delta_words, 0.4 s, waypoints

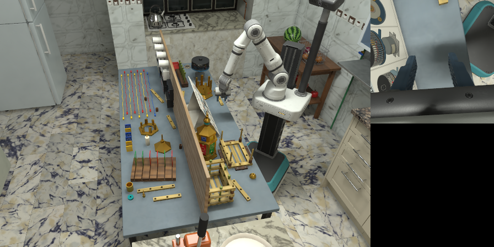R 273 1225 1749, 0 95 32, 100 -1 4, 46. Base. Camera 1369, 0 64 77, 100 0 0

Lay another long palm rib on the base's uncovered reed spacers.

R right 1 down 18 away 145 ccw 3 B500500500
